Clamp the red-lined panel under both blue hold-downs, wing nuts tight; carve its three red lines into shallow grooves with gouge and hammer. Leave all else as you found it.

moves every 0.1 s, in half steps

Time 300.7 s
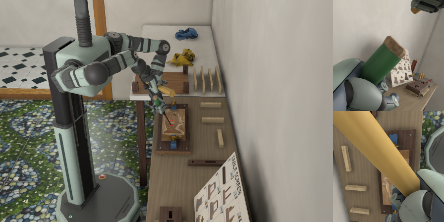C533 R504724642580525555482597483000t493533601i517533556m504534555r492531551e433667569 L485764650459521411416528546000t510463602i517468559m504469557r492470550e493718747

R581690516e589624531
R499514501e507516499
R416326484i500502496m501500499r499502500 L497496500
R420338485i499501495m502500498r498504501 L494492502
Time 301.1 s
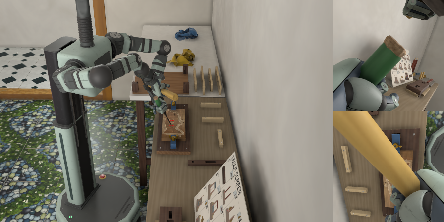C533 R502720642580524555483597483000t493533601i517534556m504534555r492530550e435670569 L485764650459522411416528546000t510463602i517468559m505469557r492470549e493718747

R463438495i499501495m503501497 L497488503
R501492499i499501494m503502496 L506500500
R524528503i500501494m502502495r500502495 L509510498
R569640511m500501495r501501494 L501508499
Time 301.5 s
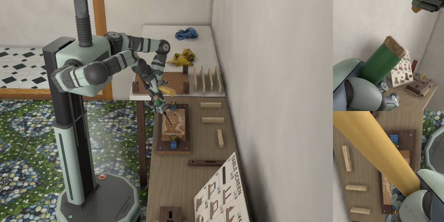C533 R502720642580525555482597483000t493533602i517533555m506534555r491532552e433667569 L485765650459522411415528546000t510463602i517468559m504469557r492470549e493718747

R583692515e588630526
R500520500e510522499
R420332485i501503499m498501500r500501499 L497496500
R423334488i501504501m497502500r500502498 L496490501
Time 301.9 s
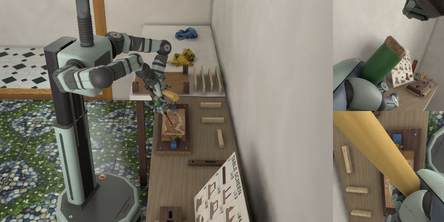C533 R503720642580524555483597483000t493532602i517533555m505533555r492531552e436671569 L486765650459522411416528546000t510463602i517468559m505469557r492470549e493718747

R466434498i501505502m497503499r500502495 L500488503
Rm498503498r500501494 L508500500
R525530501i501503498m500502496 L510510499
R569640511i500501496m502501495 L501508499
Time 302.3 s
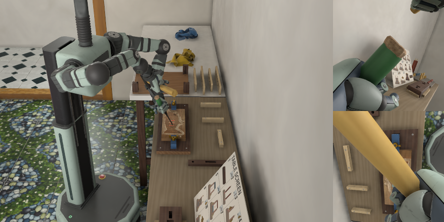C533 R506723642580525555482597483000t493533601i518535557m503534555r492531551e434668570 L487765650459521411415528546000t510463602i517468559m504469557r492470549e493718747

R581692516
R500518500e508518500
R419330484i500501495m501500499r500502500 L496494501
R413334486i500500494m501501499r500504500 L486486502
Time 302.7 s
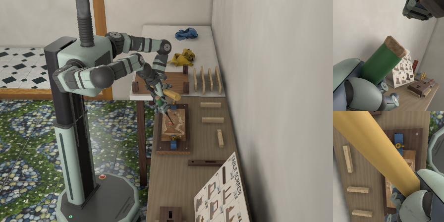C533 R504720642580524555483597483000t493533602i517534556m504533555r492531551e436671570 L487764650459522411416528546000t510463602i517468559m505469557r492470549e493717747

R451444499i500500494m501501498 L480478502
R493530504i500500494m501502497r500503498 L481490503
R509564508m500502496r500502495 L483506502
R511556506r500501494 L487514501
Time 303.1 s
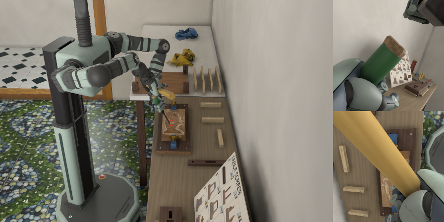C533 R502727643580525555482597483000t493532601i517533555m505534555r492532552e435670570 L483763651459521411415527546000t510463602i517468559m504469557r492470549e492717748

R504530504 L490512501
hold
R492498500
hold
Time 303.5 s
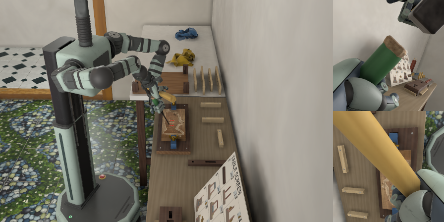C533 R502729644580524555482597482000t493532601i517533555m505534555r492531551e437672570 L482765651459522411416528546000t510463602i517468559m504469557r492470549e492719748

R499498499
hold
hold
R486466502500496503500 L496498498499500499500
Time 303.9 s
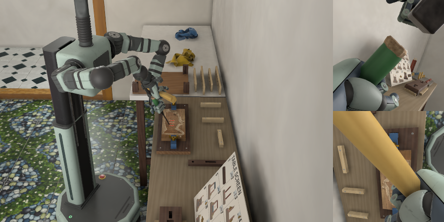C533 R503729644580525555482597482000t493532601i517533555m505534555r492531551e437672570 L482765651459522411415528546000t510463602i517468559m504469557r492470549e492719748

R469420504497488505500 L493494498497502497500
R467418505497488505500i500503499m500500499r500501498 L493494498497502497500
R479458503i500504500m500501498r500502497 L494502500
R532570506501498504500i500504500e542552508 L497506500
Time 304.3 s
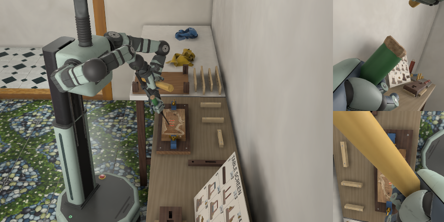C533 R498718645576526560483596479000t493532601i517534556m505533555r492531551e432664570 L481765651459521411416530546000t510463602i517468559m504469557r492470549e492720747

R595700517m499502497r500501495e599638527
R559632509i501502497m499502496r500501494e560584519
R454404490i501501495e454438485 L504502499
R412310482 L493496501
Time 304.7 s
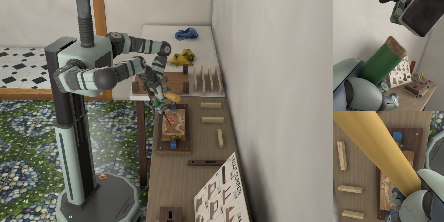C533 R504724645576526560483596479000t493533601i517534556m504534555r492530550e438673571 L483765650459521411416530546000t510463602i517468559m505469557r492470549e492720747

R437388492i500501496m501500499r500502499 L490488501
R485474495i500501496m502501499r500504500
Ri499501495m502501498r500504500 L510506496
R549582504i499501494m502502496 L509512498500500500500
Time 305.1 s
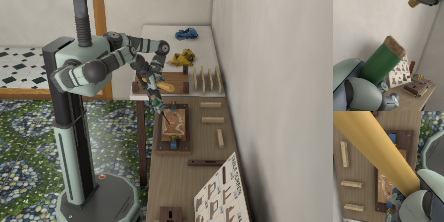C533 R500718644576527560483596479000t493533602i517534555m505533555r492532552e432665570 L483765650459521411416530546000t510463602i517468559m505469557r492470549e492719747

R594700518i499500494m501502496r500502497
R548626511i500500494m500502496r500502495
R447398491e453442480
R412310482i502503500m498501499r500500497e418396471 L494494500
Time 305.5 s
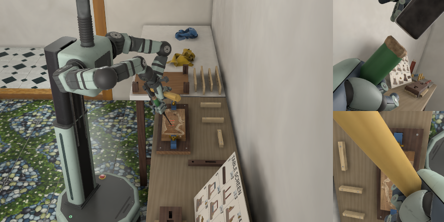C533 R507731645575528560481596479000t493532601i516532554m506533554r492532552e438673571 L484765650459521411416530546000t510463602i517468559m505469557r492470549e493720747

R441388491i502505502m497501499r500500494 L493488498
R486472494m497502498r499501494 L500492497
Ri501504501m498502497 L509506498
R546580507i500503498m500502496 L507510499
